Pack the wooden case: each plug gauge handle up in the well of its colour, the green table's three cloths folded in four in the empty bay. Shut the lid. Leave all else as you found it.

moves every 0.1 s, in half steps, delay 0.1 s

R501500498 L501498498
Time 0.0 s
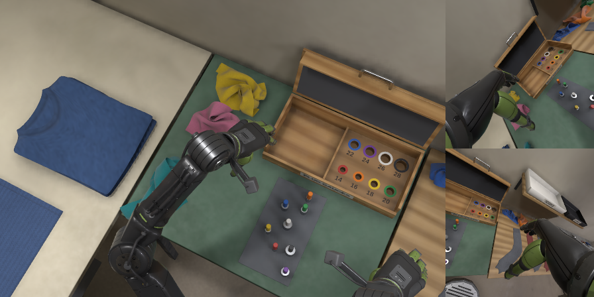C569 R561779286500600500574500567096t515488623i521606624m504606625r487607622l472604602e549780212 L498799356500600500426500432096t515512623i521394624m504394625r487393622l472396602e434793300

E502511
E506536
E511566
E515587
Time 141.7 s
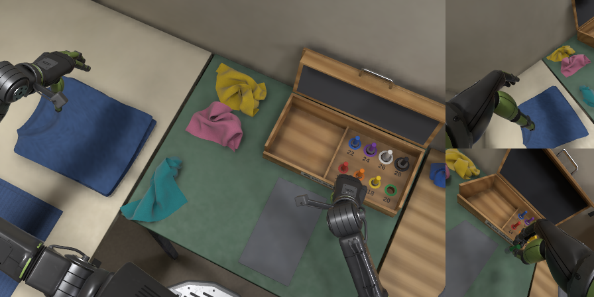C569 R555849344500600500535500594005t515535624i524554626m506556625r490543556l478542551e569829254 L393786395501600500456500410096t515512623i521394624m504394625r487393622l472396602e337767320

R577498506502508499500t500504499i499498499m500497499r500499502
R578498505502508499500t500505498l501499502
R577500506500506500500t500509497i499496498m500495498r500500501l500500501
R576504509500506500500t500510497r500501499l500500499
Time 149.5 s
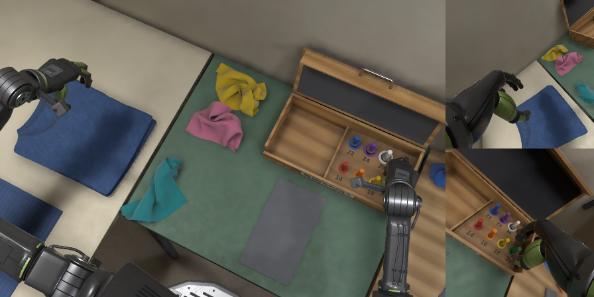C569 R583852355500600500535500594035t515522624i524572625m506572625r490541566l478539559e569825260 L395792393501600500448500414052t515488624i524422625m506418625r490460566l479461560e335772321

R414496488500474500500 L508526487500512500500t500492500i500505500m501505500
R414496488500474500500 L507526488500512500500t500498500m500504500
R416496490498474501500 L507528488500512500500t500501500i500501500m500501500
R416496490498474501500 L508528487500512500500t500496499i500503499m500505499r500500499l500500499
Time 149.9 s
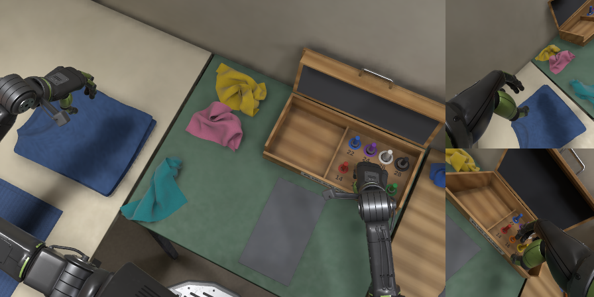C569 R564851353501600500517500599035t515522624i524572625m506572625r490541566l478539559e569827257 L397799390501600500440500420038t515480624i524428625m506427625r490460566l479461560e334779321

R416496490501474502500 L508526487500512500500t500500499i500501500m500501500r501500500l500499500
R414496488501474502500 L507526488500512500500t500495499i500503499m500503499r500500499l500500499
R414496488500474500500 L507526488500512500500t500500501i500499500m500498500r500500501l500500501
R414496488500474500500 L508528487501512502500t500500501
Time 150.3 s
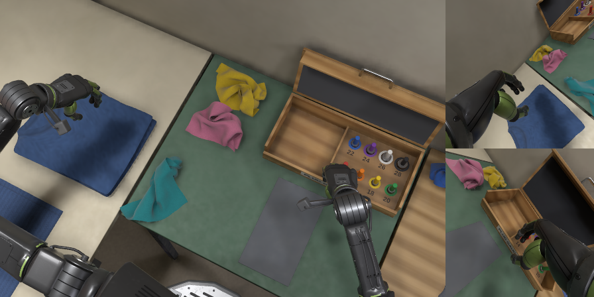C569 R546851351500600500497500600035t515522624i524572625m506572625r490541566l478539559e567829258 L398805388501600500433500426033t515478624i524430625m506430625r490460565l479461559e333787323

R416496490500474500500 L508528487501512502500
R416498490498474501500 L509526489500512500500
R417500492499472503500 L509526489500512500500
R416504494501470502500 L508528487500512500500
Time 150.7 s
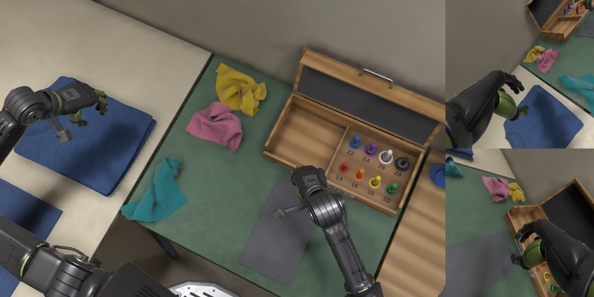C569 R527851349500600500477500597035t515522624i524572625m506572625r490541566l478539559e564831263 L400811387500600500427500432035t515478625i524429625m507428625r490460566l478461560e333795324

R416506497501468502500 L508528487500512500500
R415506500501466502500 L508526487500512500500
R417506499501466502500 L508526487500512500500
R417508499500466500500 L508526487500512500500
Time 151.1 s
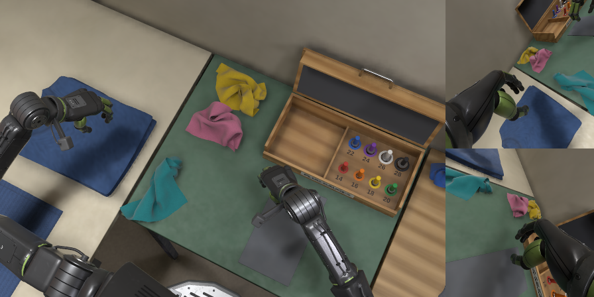C569 R508852350500600501454499589035t515522624i524572625m506572625r490541566l478539559e559834269 L402818384500600500421500439035t515478625i524429625m507428625r490460566l478461560e334803324

R417508499501468502500 L508526487500512500500
R417508499501468502500 L508526487500512500500
R417510499501466502500 L508528487500512500500
R417508499501466502500 L509526489500512500500
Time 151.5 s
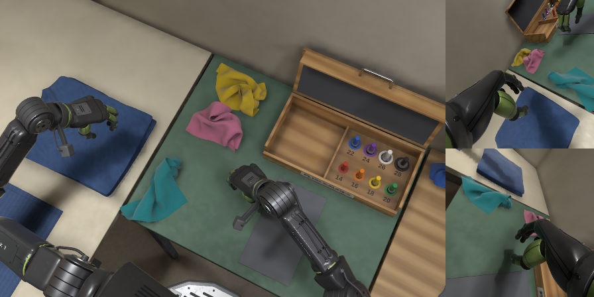C569 R492854350499600501436499577035t515522624i524572625m506572625r490541566l478539559e552835278 L403824383500600500416500446035t515478625i524429625m507428625r490460566l478461560e335810324

R416508497501466502500 L509526489500512500500
R416508497501466502500 L508528487500512500500e501512494
R417508499503468501500 L508526487501512502500e501514494
R417508499503466501500 L508526487501512502500e502516496
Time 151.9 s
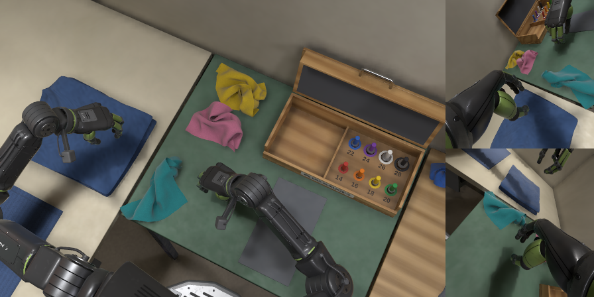C569 R471857350498600501416498555035t515522624i524572625m506572625r490541566l478539559e543836287 L405831380500600500411500455035t515478625i524429625m507428625r490460566l478461560e336814323

R417508499501468502500 L509526489500512500500
R418510500501470502500 L509526489500512500500
R429520503501476502500 L509524489500510500500
R446534506501484502500 L508524490500510500500
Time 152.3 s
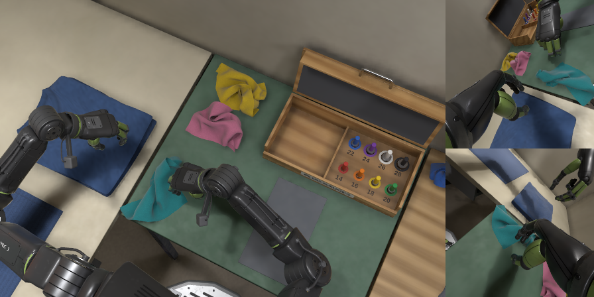C569 R452859351497600501406497533035t515522624i524572625m506572625r490541566l478539559e530836295 L407837378500600500407500463035t515478625i524429625m507428625r490460566l478461560e336817322

R466540507500492500500e472502509 L506518491500508500500
R480534506e491490508 L504510492500506500500
R491520504e500488507 L504506495
L502502496
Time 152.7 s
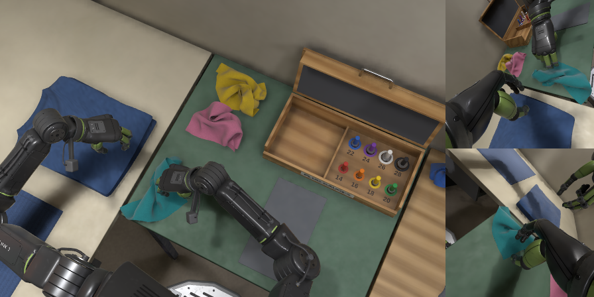C569 R445868353498600501404498528035t515522624i524572625m506572625r490541566l478539559e524836298 L408841377500600500405500468035t515478625i524429625m507428625r490460566l478461560e337819322

hold
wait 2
L502496496
R502498496 L502494496
hold
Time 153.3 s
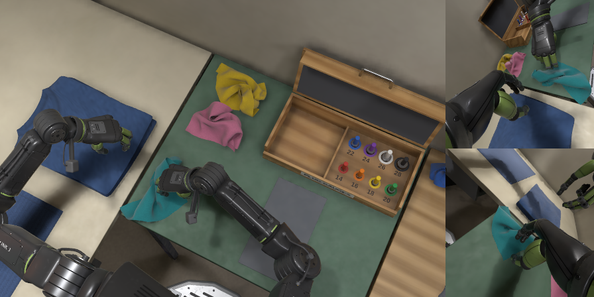C569 R445868353497600501404497528035t515522624i524572625m506572625r490541566l478539559e524835298 L408841377500600500405500468035t515478625i524429625m507428625r490460566l478461560e337820321

L502496496
hold
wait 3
R501502497
R501504497
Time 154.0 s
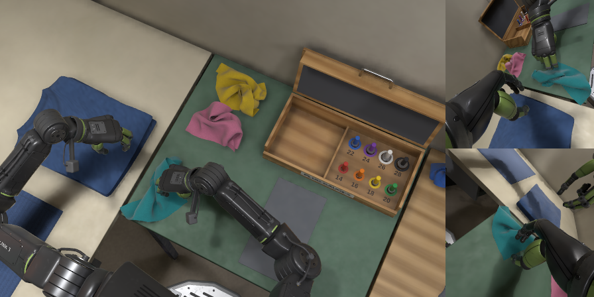C569 R445868353497600501404497528035t515522624i524572625m506572625r490541566l478539559e525835298 L408841377500600500405500468035t515478625i524429625m507428625r490460566l478461560e337820322

R501506497
R501508497501500502500
R499510498
R501510497
